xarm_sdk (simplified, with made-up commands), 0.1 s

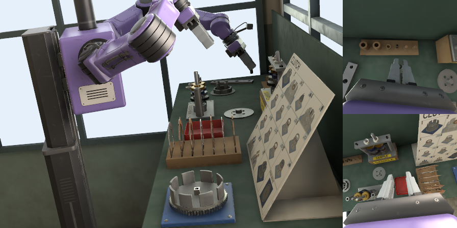R 403 -214 1125, 52 -14 -85, -26 -97 0, 34. L 663 161 940, 49 -22 -84, -42 -91 0, 10. Base. Camera 85 -1526 1341, 13 94 -30, 98 -17 -13
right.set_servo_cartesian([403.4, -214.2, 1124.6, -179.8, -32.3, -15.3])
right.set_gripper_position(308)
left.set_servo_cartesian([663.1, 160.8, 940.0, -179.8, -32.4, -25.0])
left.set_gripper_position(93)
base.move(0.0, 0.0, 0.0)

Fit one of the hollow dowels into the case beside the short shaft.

right.set_servo_cartesian([403.3, -214.3, 1124.7, -179.7, -32.3, -15.3])
left.set_servo_cartesian([594.0, 147.9, 954.0, -180.0, -31.8, -31.4])
left.set_gripper_position(1)
